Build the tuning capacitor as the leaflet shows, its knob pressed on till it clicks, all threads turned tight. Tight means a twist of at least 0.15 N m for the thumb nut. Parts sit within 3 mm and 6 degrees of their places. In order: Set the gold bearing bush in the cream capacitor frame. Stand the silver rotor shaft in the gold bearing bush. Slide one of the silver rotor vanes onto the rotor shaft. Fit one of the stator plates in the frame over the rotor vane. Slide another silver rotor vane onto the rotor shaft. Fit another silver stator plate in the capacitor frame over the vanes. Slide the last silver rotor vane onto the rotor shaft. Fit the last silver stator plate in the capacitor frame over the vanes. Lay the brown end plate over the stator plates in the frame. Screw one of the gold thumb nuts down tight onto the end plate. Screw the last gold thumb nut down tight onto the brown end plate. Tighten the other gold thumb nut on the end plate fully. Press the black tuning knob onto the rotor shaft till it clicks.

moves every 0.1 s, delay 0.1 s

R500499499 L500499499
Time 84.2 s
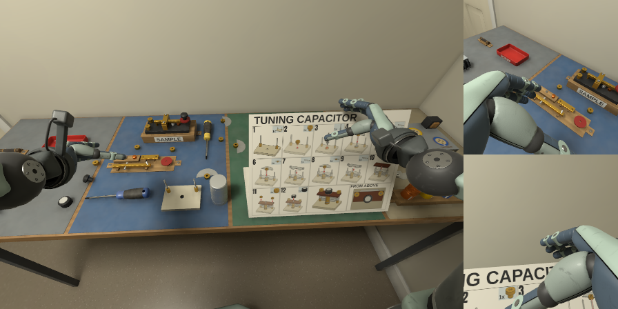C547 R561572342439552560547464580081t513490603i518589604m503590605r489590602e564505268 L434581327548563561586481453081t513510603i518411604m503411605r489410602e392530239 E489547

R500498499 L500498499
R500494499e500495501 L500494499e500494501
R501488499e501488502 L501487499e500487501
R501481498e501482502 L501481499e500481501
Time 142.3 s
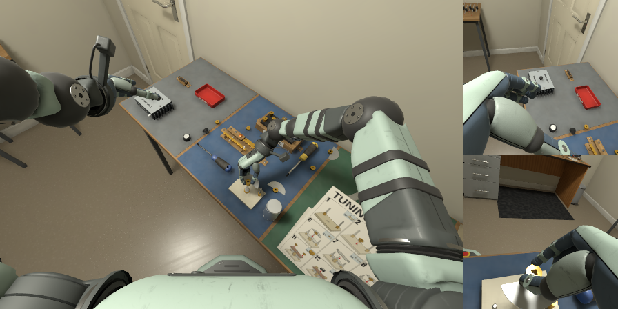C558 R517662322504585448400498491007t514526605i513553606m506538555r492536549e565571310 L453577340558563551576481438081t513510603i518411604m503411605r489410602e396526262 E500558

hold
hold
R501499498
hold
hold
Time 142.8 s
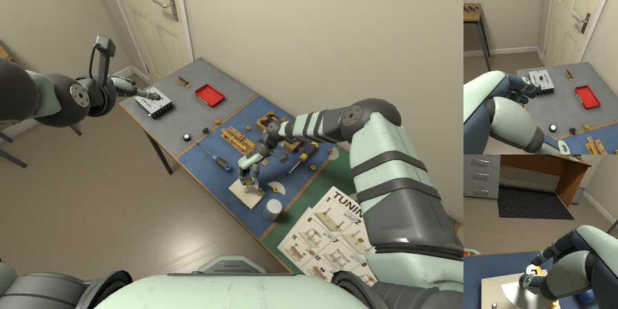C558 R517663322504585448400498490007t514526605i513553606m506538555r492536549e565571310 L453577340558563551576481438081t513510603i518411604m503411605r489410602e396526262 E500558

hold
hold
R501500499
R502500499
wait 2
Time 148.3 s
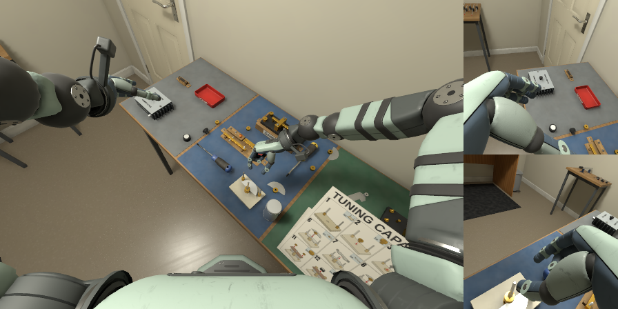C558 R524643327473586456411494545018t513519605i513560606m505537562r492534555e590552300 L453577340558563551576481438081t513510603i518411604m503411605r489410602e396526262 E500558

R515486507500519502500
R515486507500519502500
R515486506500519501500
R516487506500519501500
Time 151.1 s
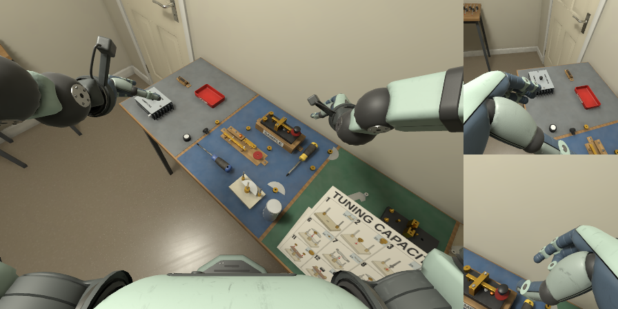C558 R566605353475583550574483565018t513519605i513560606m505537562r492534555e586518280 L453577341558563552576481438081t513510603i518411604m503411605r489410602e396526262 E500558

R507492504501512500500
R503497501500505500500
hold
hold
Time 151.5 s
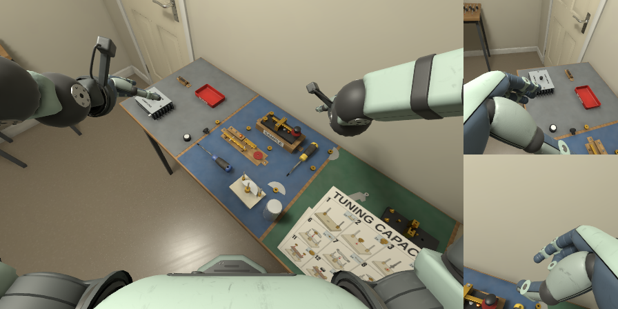C558 R568603354481583553581483556018t513519605i513560606m505537562r492534555e581517281 L453577341558563551576481438081t513510603i518411604m503411605r489410602e396526262 E500558

hold
hold
hold
R500500499
hold
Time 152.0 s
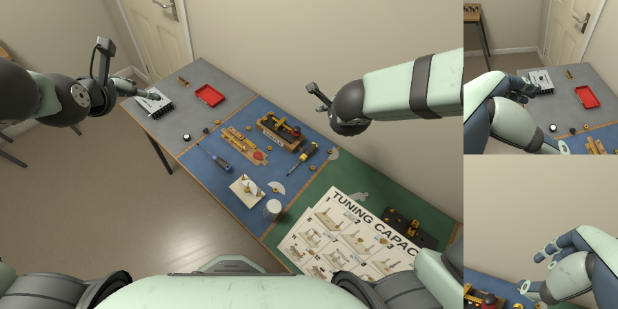C558 R568604355481583553581483557018t513519605i513560606m505537562r492534555e581517282 L453577341558563551576481438081t513510603i518411604m503411605r489410602e396526262 E500558

hold
hold
B500499498
B500496491
B500491482
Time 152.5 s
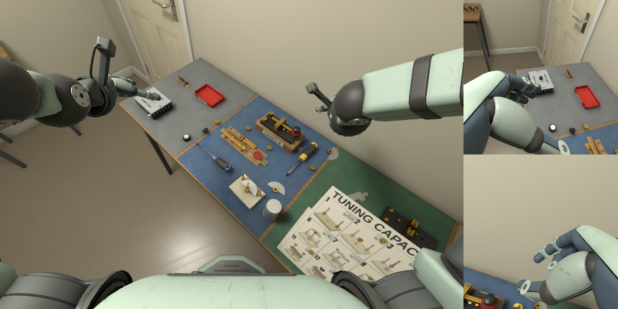C558 R568603355481583553581482557018t513519605i513560606m505537562r492534555e581517282 L454577341559563551576481438081t513510603i518411604m503411605r489410602e397526262 E500558

B499486472
B499481462
B499477453
B498473445
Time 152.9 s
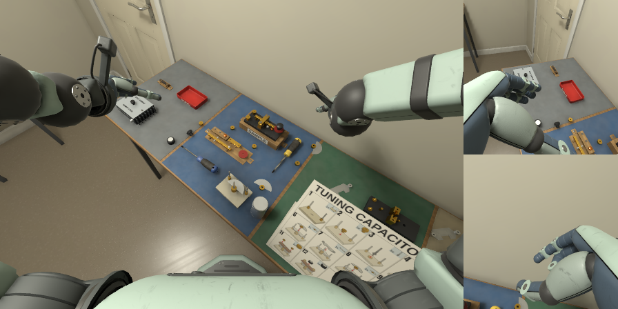C558 R568604355481583553581482556018t513519605i513560606m505537562r492534555e582517281 L454577341559563551576481438081t513510603i518411604m503411605r489410602e397526262 E500558

B498469438
R500499498 B497466432
B497463426
R502500498 B496462422
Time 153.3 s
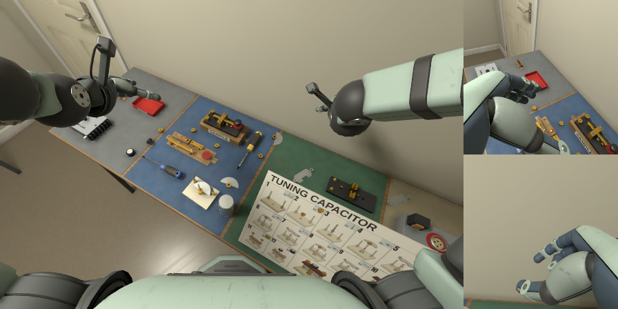C558 R568604354481583553581482557018t513519605i513560606m505537562r492534555e581517281 L454577340559563551576480438081t513510603i518411604m503411605r489410602e397526262 E500558

B497460418
B496459415
B496458414
B496458415
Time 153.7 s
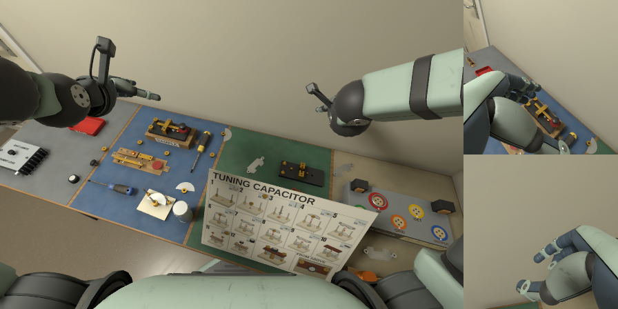C558 R568604354481583553581483557018t513519605i513560606m505537562r492534555e581517281 L453577340558563551576481438081t513510603i518411604m503411605r489410602e396526261 E500558

B496459418
B496461420
B496463423
B497465427
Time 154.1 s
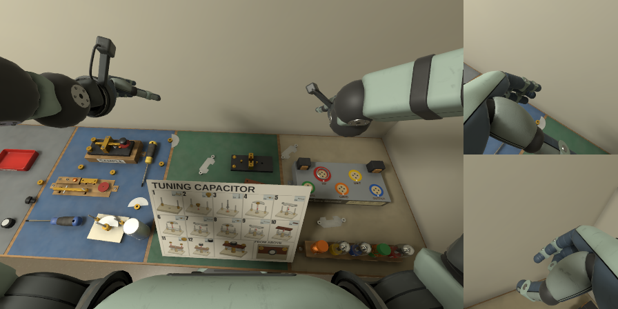C558 R567604354481583553581483557018t513519605i513560606m505537562r492534555e580517281 L453577340558563551576481438081t513510603i518411604m503411605r489410602e395526261 E500558

B498467434
B498471441
B498475449
B499479457
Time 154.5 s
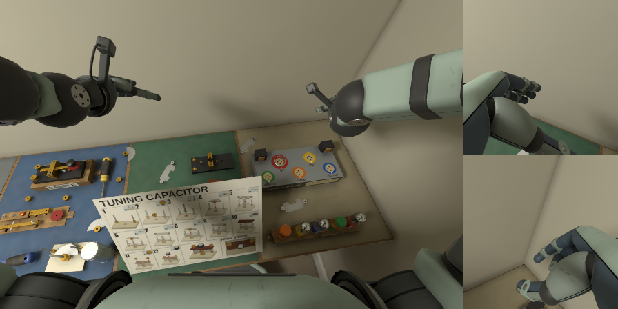C558 R567604354481583553581483557018t513519605i513560606m505537562r492534555e579517281 L453577340558563551576481438081t513510603i518411604m503411605r489410602e395526261 E500558

B500483466
B500488475
B499493485
hold
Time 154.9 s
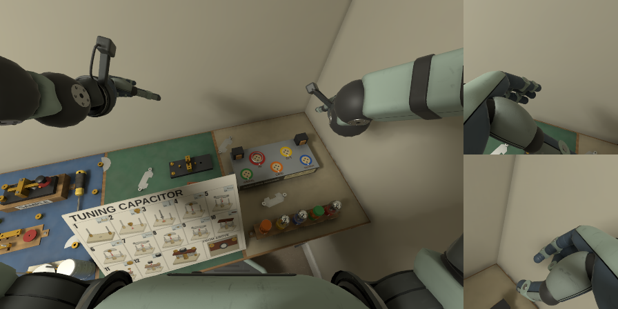C558 R567604354481583553581483557018t513519605i513560606m505537562r492534555e579517281 L453577341558563551576481438081t513510603i518411604m503411605r489410602e395526262 E500558

hold
hold
hold
hold
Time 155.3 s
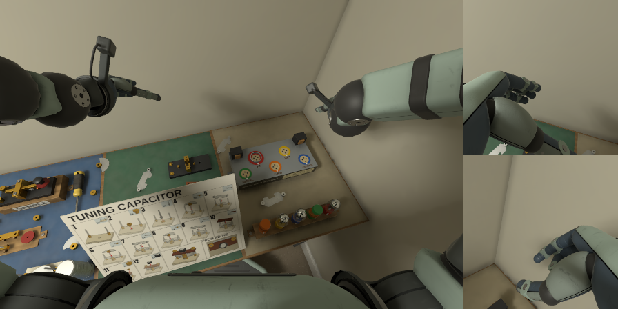C558 R568604355481583553581482557018t513519605i513560606m505537562r492534555e581517282 L454577341558563552576481438081t513510603i518411604m503411605r489410602e396526262 E500558

hold
hold
hold
hold
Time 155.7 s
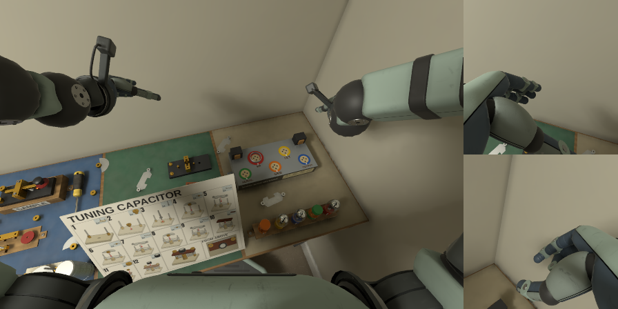C558 R567604354481583553581483557018t513519605i513560606m505537562r492534555e580517282 L453577341558563551576481438081t513510603i518411604m503411605r489410602e396526262 E500558

hold
Lr500503501
Li501500500m501500500r500520500
Li502500500r501549484
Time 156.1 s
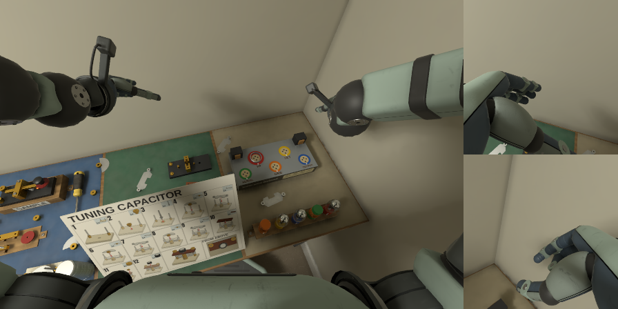C558 R567604354481583553581483557018t513519605i513560606m505537562r492534555e580517282 L453577341558563551576481438081t513510603i518411604m504411605r489416603e396526262 E500558

Lm502500500r502551462
Lr502533458
hold
hold
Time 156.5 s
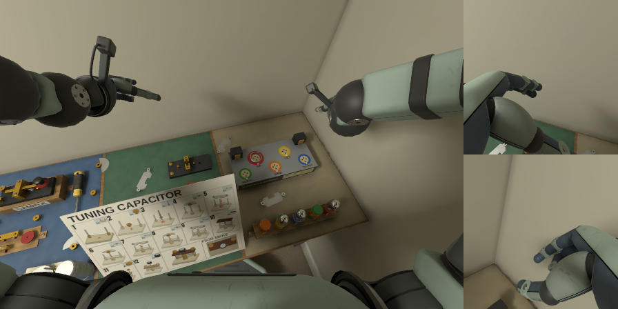C558 R567604354481583553581483557018t513519605i513560606m505537562r492534555e580517282 L453577341558563551576481438081t513510603i520411604m505411605r491467562e396526262 E500558

Lr500500495
L502503500500502501500t500498501i500505501m500502500r500499496
L508515505498506504500t500494501i500509501m500506500
L513527509496511507500t500491501i500511501m500509500
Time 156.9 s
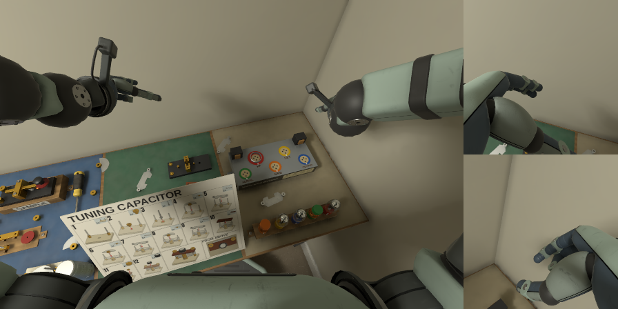C558 R567604355481583553581483557018t513519605i513560606m505537562r492534555e580517282 L455580342559565549574482435081t513508604i520416605m505413605r491466556e396527264 E500558

L517535513495514509500t500490501i500510500m500511500
L519538514495515510500t500490500i500510500m500511500
L520539514495516511500t500489500i500511500m500511500
L520539513496516511500t500489500i500511500m500511500
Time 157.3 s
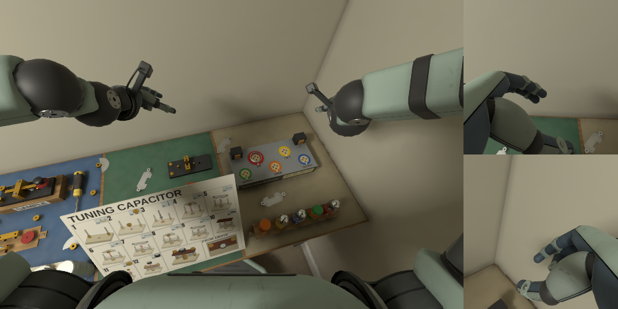C558 R567604354481583553581483557018t513519605i513560606m505537562r492534555e580517281 L462596347557576531561486422055t513496605i520430606m505426605r491466556e401529275 E500558

L519539512497516512500t500489500i500511500m500511500
L520539513498516512500t500489500i500505500m500511500
L521539513498515512500t500491500i500505500m500505500
L521540514499515512500t500497500m500505500e525519532
